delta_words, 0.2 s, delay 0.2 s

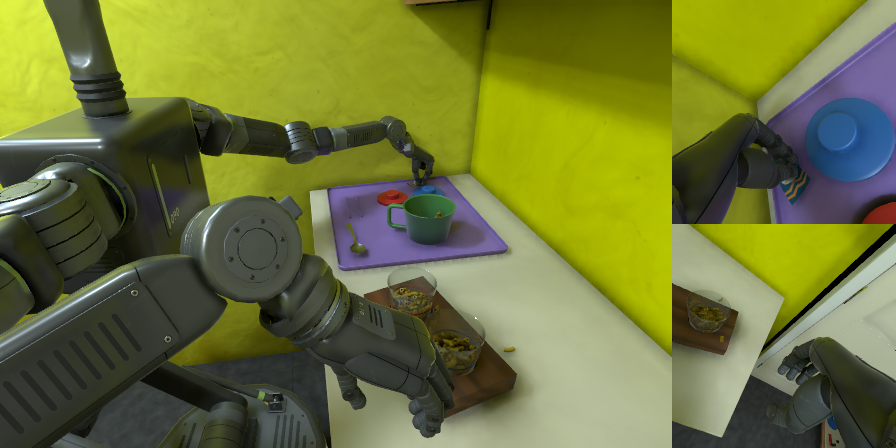R 25 333 232, -1 100 0, 100 1 2, 40, tips 15 19 124, 21 75 125, 5 74 125, -12 74 122, -27 77 109. L 250 520 1161, -2 99 12, -98 1 -20, 0, tips 17 -37 126, 25 -50 126, 9 -51 127, -10 -42 56, -22 -42 51. Base. Camera 541, -4 50 87, 100 8 0

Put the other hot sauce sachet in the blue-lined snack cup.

R right 1 away 1 open 1t500499500i500500500l500500500 L left 1 up 21 near 2 tipaway 0t500475491i497509496m497512494r500500500l500500500 B500500500
